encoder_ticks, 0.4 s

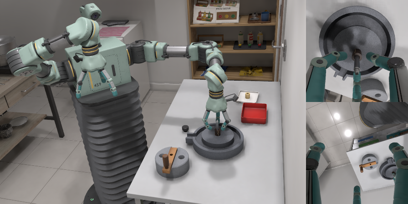R joints 124 26 -87 91 -108 134 111, 439 -108 393, 0 0 -100, 0 100 0, 142, tips 0 -82 147, 71 41 147, -71 41 147. L joints 92 51 -93 84 -123 108 19, 548 355 109, 0 0 -100, 94 34 0, 48, tips 0 31 147, 28 -16 146, -28 -16 146. Torso joints 372. Base. Camera 1614 -349 953, -82 32 -48, 42 90 -11
3464,2342,1053,3082,822,3576,3306,142,0,-82,147,71,41,147,-71,41,147,3097,2625,988,3000,650,3274,2261,48,0,31,147,28,-16,146,-28,-16,146,372,0,0,2048

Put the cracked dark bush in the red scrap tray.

3464,2342,1054,3083,823,3576,3307,142,0,-82,147,71,41,147,-71,41,147,3058,2627,995,3003,645,3235,2282,18,0,17,147,15,-9,147,-15,-9,146,372,0,0,2048
